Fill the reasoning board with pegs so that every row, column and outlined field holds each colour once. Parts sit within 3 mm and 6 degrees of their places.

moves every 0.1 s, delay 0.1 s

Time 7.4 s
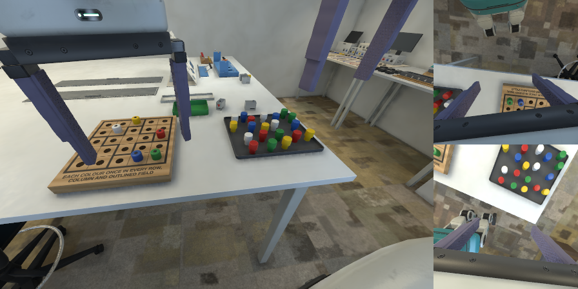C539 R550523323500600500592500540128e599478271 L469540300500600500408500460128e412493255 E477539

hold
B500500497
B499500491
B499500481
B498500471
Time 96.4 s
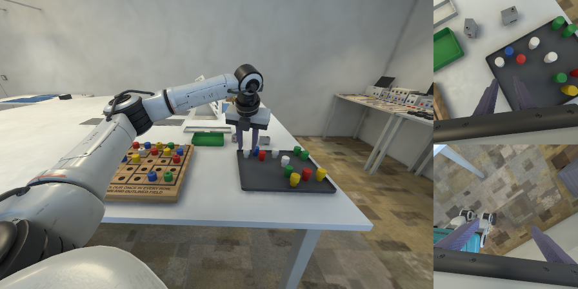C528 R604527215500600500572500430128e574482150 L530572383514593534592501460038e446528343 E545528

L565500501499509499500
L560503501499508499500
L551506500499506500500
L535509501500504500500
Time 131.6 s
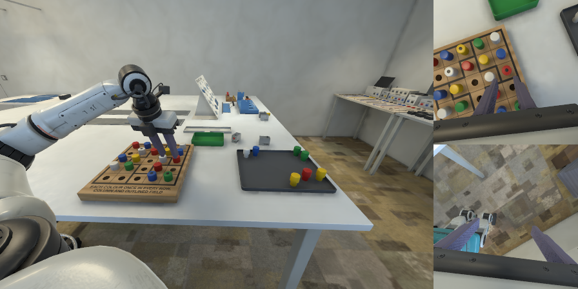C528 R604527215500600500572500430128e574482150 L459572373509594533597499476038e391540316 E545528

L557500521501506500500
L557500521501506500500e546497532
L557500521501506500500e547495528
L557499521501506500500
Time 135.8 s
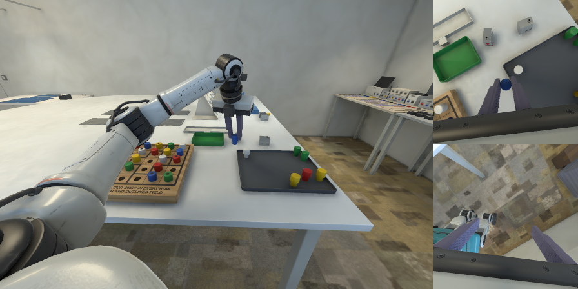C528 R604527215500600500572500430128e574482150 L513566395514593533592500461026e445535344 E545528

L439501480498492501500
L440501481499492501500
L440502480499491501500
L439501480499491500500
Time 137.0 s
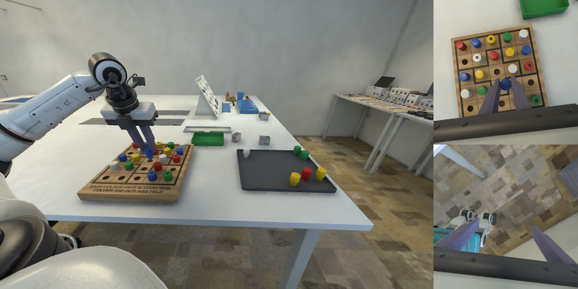C528 R604526215500600500572500430128e574482150 L438567370502594535600499495026e386541309 E545528

L488508496e493499486
L496504499500499501500
hold
hold
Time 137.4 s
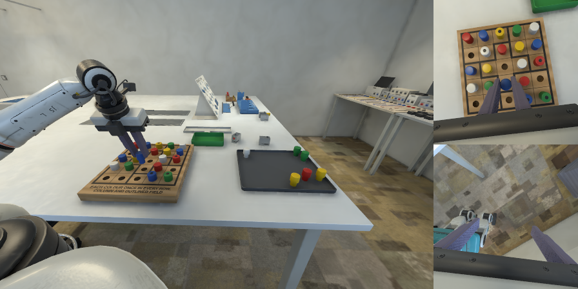C528 R604527215500600500572500430128e574482150 L433570369501594534600500498026e382541302 E545528

hold
L500506500
L500513500
L500514500
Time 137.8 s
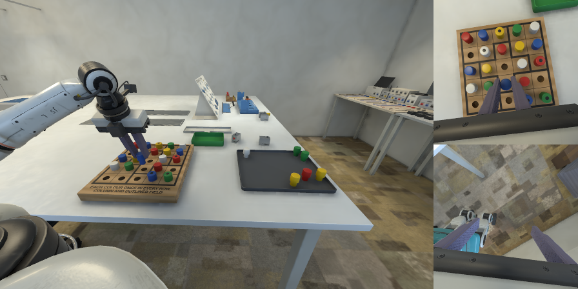C528 R604527215500600500572500430128e574482150 L433572369501594534600500498026e382541302 E545528

L500512500
L500509500
L500507500
L500507500
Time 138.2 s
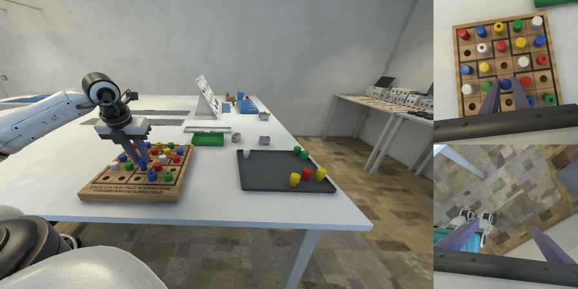C528 R604527215500600500572500430128e574482150 L433577369501594534600500498026e381541299 E545528

L500508500
L500509500
L500509500
L500506500
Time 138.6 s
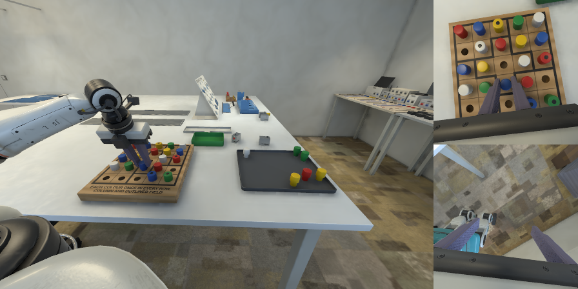C528 R604527215500600500572500430128e574482150 L433581369501594534600500498026e380541298 E545528

L500502500
hold
hold
L500500500500500500512
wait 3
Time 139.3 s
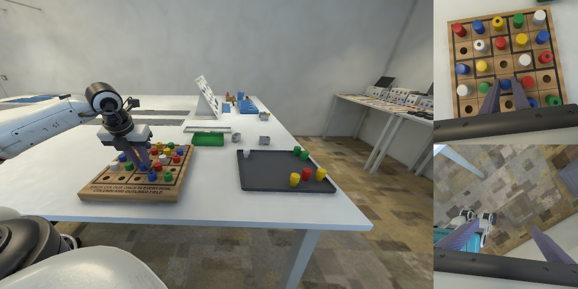C528 R604527215500600500572500430128e574482150 L433582369501594534600500498026e380541297 E545528

hold
hold
L500494500
L500484500
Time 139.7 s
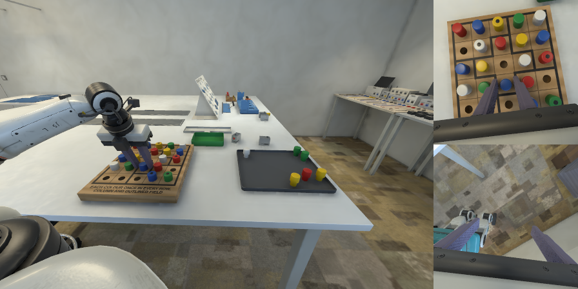C528 R604527215500600500572500430128e574482150 L433582369501594534600500498038e380541297 E545528

L514478499500502500500
L536480497500505500500
L554487495500508500500
L564494494500510500500
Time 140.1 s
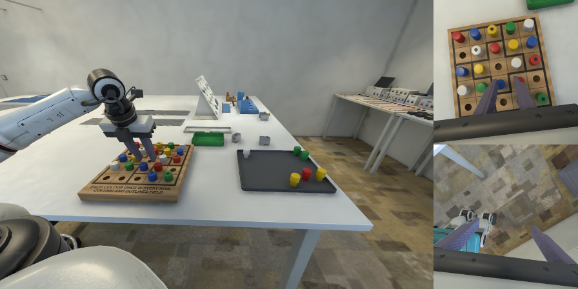C528 R604527215500600500572500430128e574482150 L440574368502594534600500494038e384540304 E545528

L567498494500510500500
L567500494500510500500
L567500494500510499500
L568500493500511499500e549499536
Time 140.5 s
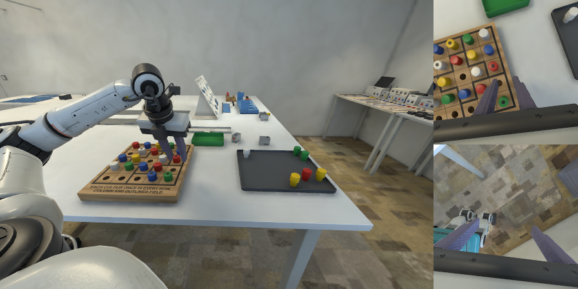C528 R604527215500600500572500430128e574482150 L469572366507594534598500479038e398540324 E545528

L568500493500511500500e552497533
L567500493500511500500e555497528
L567500494500510499500e554496522
L568499494500510499500e555496517
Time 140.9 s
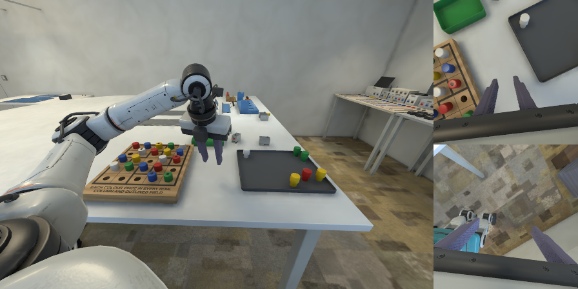C528 R604527215500600500572500430128e574482150 L498573363511594532593501464038e422539339 E545528

L568499493501511499500e558499513
L567500493501511499500e557499507
Re499500500 L567501493500511499500e556496502
L567500494500510499500
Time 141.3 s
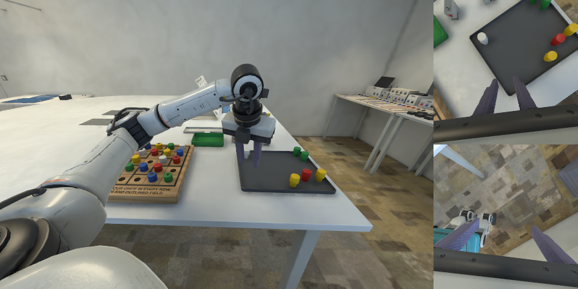C528 R604527215500600500572500430128e574482150 L528572360517594529587500450038e447537344 E545528

L564501494501510499500
L557505495501509499500
L545507496500507499500
L528511498500505499500
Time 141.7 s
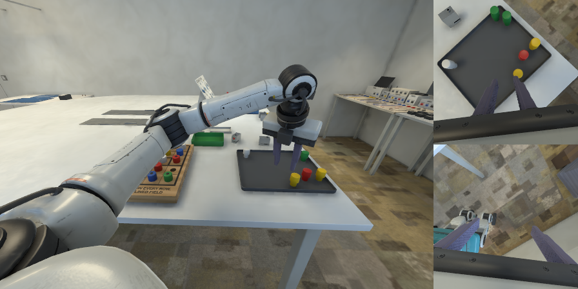C528 R604527215500600500572500430128e574482150 L555573357520594527579500438038e471536342 E545528

L513511500
L505505501
hold
hold
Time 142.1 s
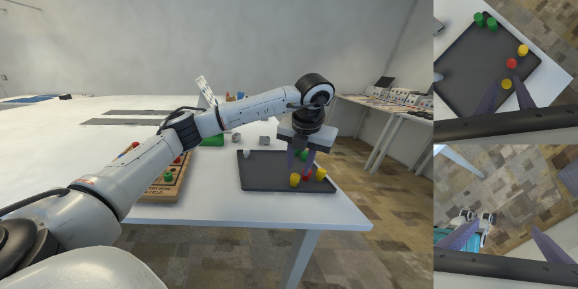C528 R604527215500600500572500430128e574482150 L563577356522594525576500435038e477537340 E545528

hold
L499510500
L499519500
L499519500
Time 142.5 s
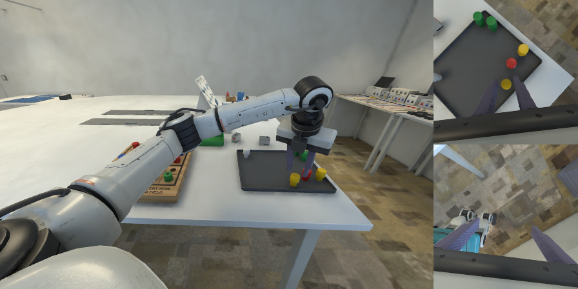C528 R604527215500600500572500430128e574482150 L563580356522594526576500435038e477538341 E545528

L500513500
L500507500
hold
hold
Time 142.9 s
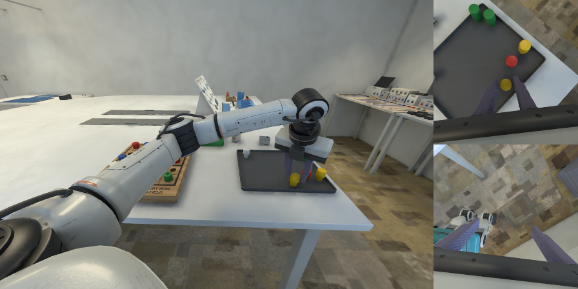C528 R604527215500600500572500430128e574482150 L563584356522594526576500435038e476541341 E545528

L500500500
L500500500500500500479
hold
hold
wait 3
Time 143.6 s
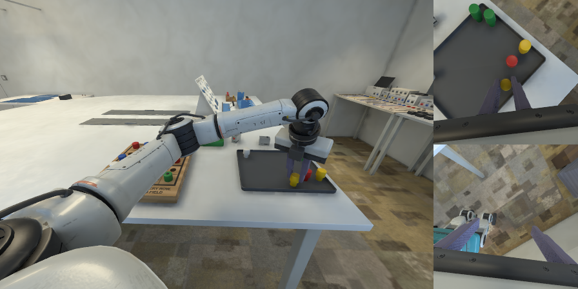C528 R604527215500600500572500430128e574482150 L563584356522594526576500435026e475541341 E545528

L500498500
L500490500
L498479500
L489467501500499500500
L477460503500498500500
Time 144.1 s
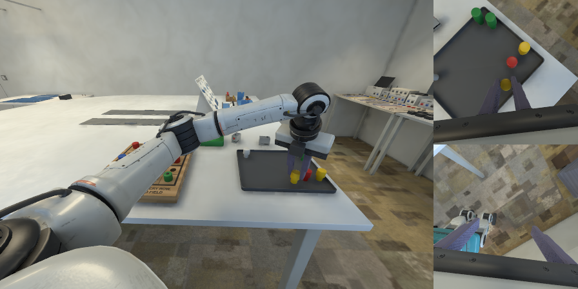C528 R604527215500600500572500430128e574482150 L563580356522594526576500435026e476539341 E545528

L459468505500496500500
L444482507500494500500
L437493508500493500500
L435499508499492501500
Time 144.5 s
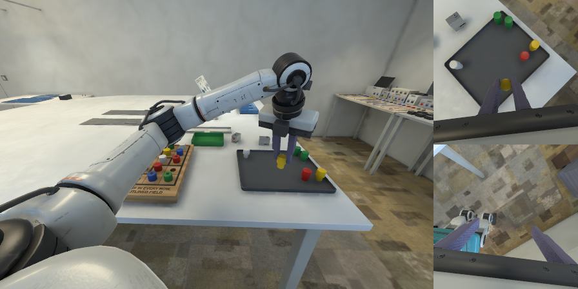C528 R604527215500600500572500430128e574482150 L546567358522594528579500439026e463534344 E545528

L435501507499492501500
L435501507499493501500
L435502507499493501500
L435502507499492501500
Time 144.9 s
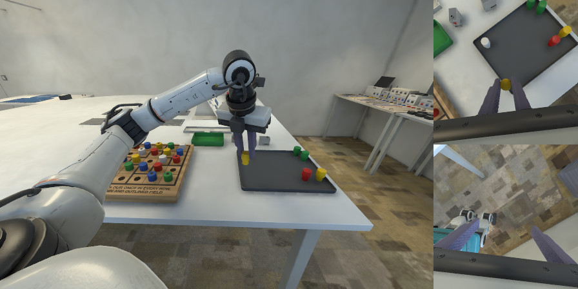C528 R604527215500600500572500430128e574482150 L518566362519594530586499448026e438537343 E545528

L435501508500492501500
L435500508500493501500
L435501507499493501500
L436501507499492501500
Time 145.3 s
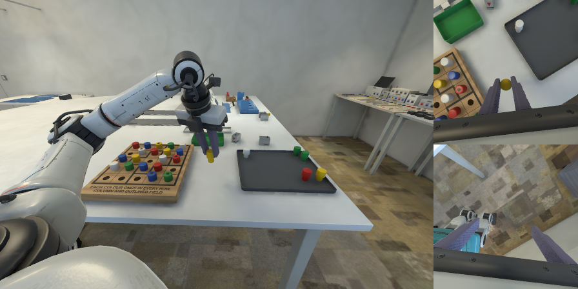C528 R604527215500600500572500430128e574482150 L490566365515594532591499458026e414539335 E545528

L443502506500493501500
L452505505500495501500
L466508504500496501500
L480510503
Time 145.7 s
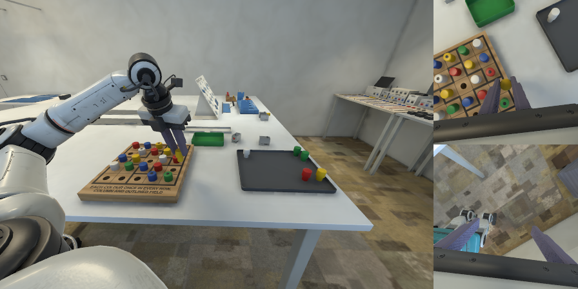C528 R604527215500600500572500430128e574482150 L465568367512594532594500467026e396539321 E545528

L492507502500499500500
L498502501
hold
hold
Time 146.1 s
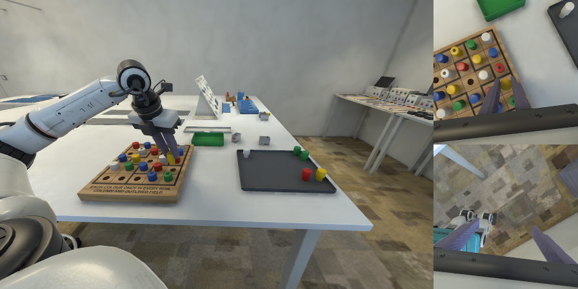C528 R604527215500600500572500430128e574482150 L460570368511594532595500469026e392539316 E545528

L500506499
L500513499
L500515499e496502496
L500512499e497504497
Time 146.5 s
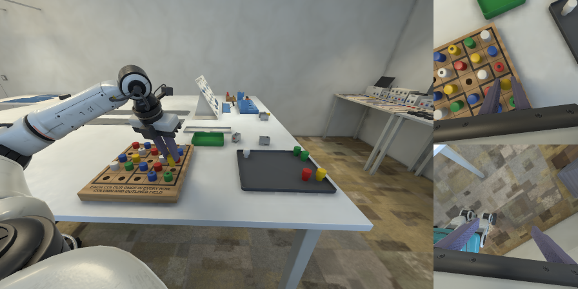C528 R604527215500600500572500430128e574482150 L460574368510594532595500469026e391539315 E545528

L500509500
L500507500
L500506500
L500507500
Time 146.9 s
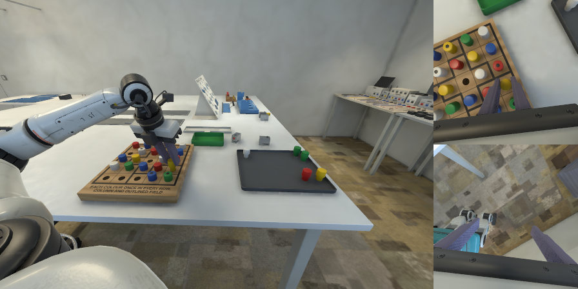C528 R604527215500600500572500430128e574482150 L460578368511594532595500469026e390540314 E545528

L500510500
L500510500
L500506500
L500502500
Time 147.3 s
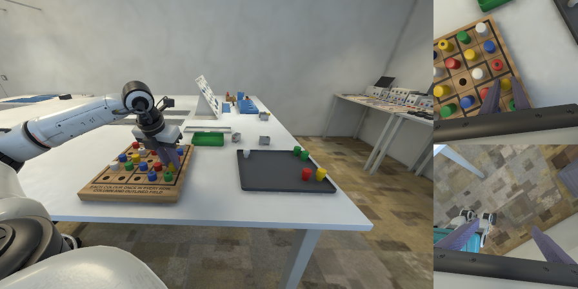C528 R604527215500600500572500430128e574482150 L460581368511594532595500469026e389540313 E545528

hold
hold
L500500500500500500512
hold
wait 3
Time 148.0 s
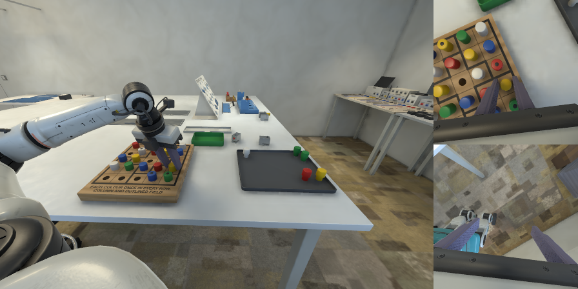C528 R604527215500600500572500430128e574482150 L460582368511594532595500469038e389540312 E545528

hold
L500494500
L500484500
L513478500500501500500
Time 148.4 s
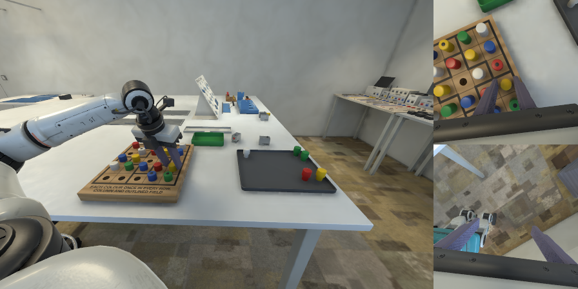C528 R604527215500600500572500430128e574482150 L460580368511594533595500469038e389540313 E545528

L535480499501503500500
L554487498501505500500
L563494498501506500500
L567498498501507499500
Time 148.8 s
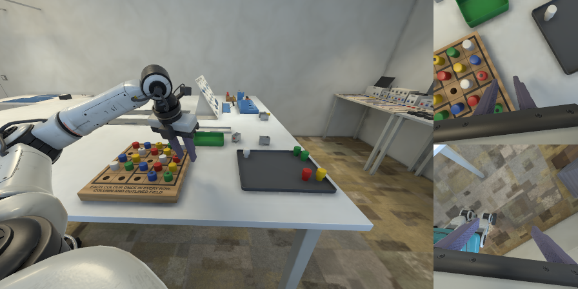C528 R604527215500600500572500430128e574482150 L476572367513594533593500464038e399540324 E545528

L567500498501507499500e552496531
L567500498501506499500
L567499498502506498500
L568500497502507498500
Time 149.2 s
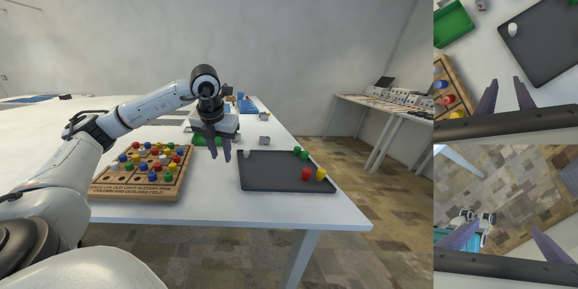C528 R604527215500600500572500430128e574482150 L506572367516593533590500456038e422539339 E545528

L567500497502507499500
L567500498502507499500
L567500498501507498500
L567499498501507498500
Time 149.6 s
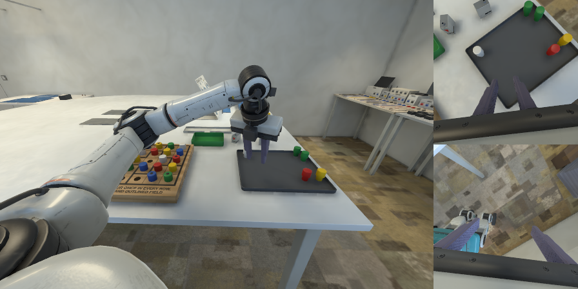C528 R604527215500600500572500430128e574482150 L535572365521592532584500446038e448538345 E545528

L567499498502507499500
L567499498502507498500
L567500498502507498500
L564502499502507498500
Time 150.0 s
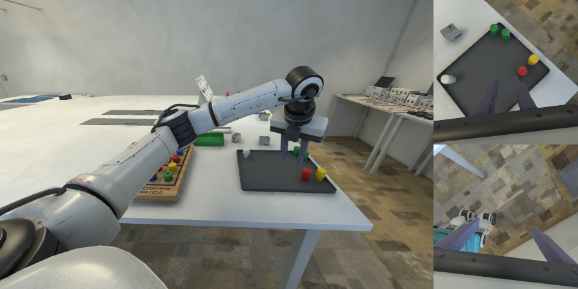C528 R604527215500600500572500430128e574482150 L568572364525592531578500437038e480535339 E545528

L558504499502506498500
L544506500502504498500
L528510500501503499500
L514509501501502499500
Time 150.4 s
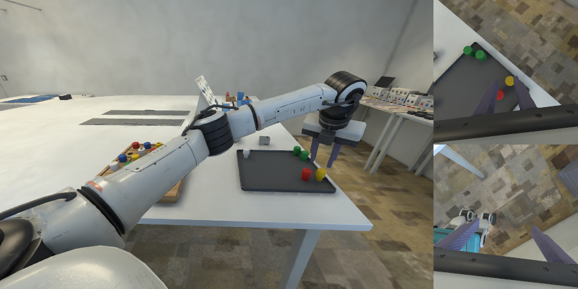C528 R604527215500600500572500430128e574482150 L586575363528591531574500433038e495534331 E545528

L505505502
hold
hold
hold
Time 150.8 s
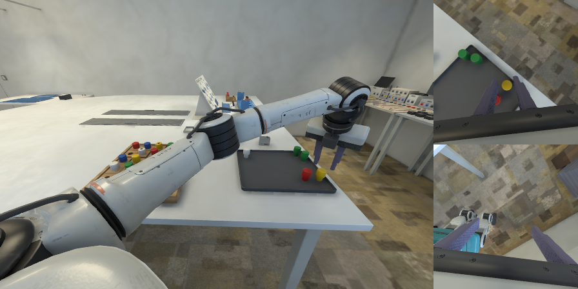C528 R604527215500600500572500430128e574482150 L589577363529591531573500432038e498534329 E545528

L500510500
L500519500
L500519500
L499513500
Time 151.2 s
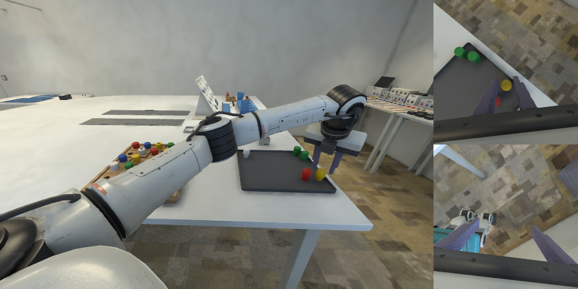C528 R604527215500600500572500430128e574482150 L589582363529591531573500432038e497537330 E545528

L500507500
L500503500
hold
hold
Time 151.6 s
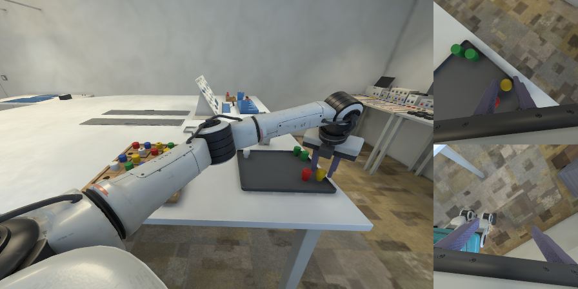C528 R604527215500600500572500430128e574482150 L589584363529591531573500432038e497539330 E545528

L500499500500500500479
hold
hold
hold
hold
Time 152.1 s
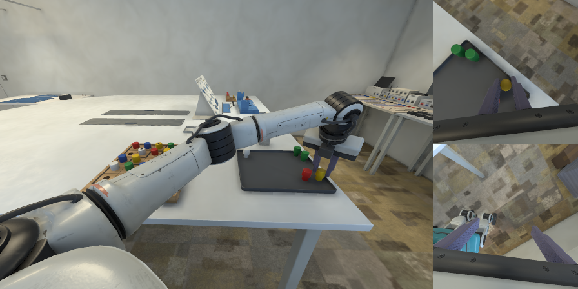C528 R604527215500600500572500430128e574482150 L589584363529591531573500432026e497539330 E545528

hold
L500499500
L500489500
L498477500
L488465499500498500500
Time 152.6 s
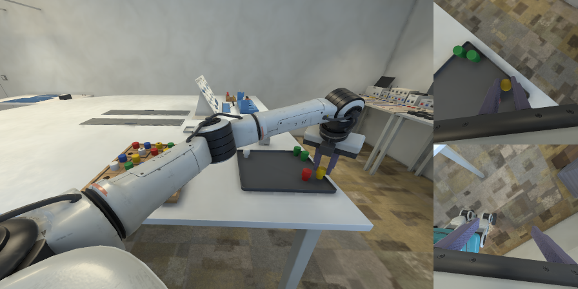C528 R604527215500600500572500430128e574482150 L588581364529591531573500432026e497538330 E545528

L474460499500496500500
L455469499500493500500
L440484499499490500500
L433495499499488501500
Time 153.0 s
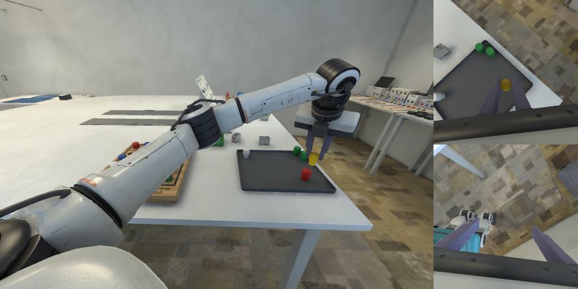C528 R604527215500600500572500430128e574482150 L574567363527590534578500438026e488531335 E545528

L432500498499488501500
L432501498499488501500
L431501498499488501500
L431501498499488501500e445496504
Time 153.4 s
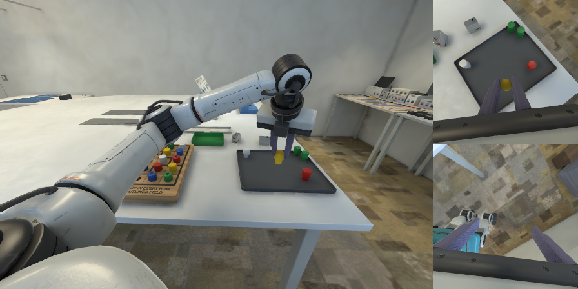C528 R604527215500600500572500430128e574482150 L545566362521590538588499452026e465534343 E545528

L431502498499488502500e443495500
L431502498498488501500e444498495
L432502498498488501500
L432501498499488501500
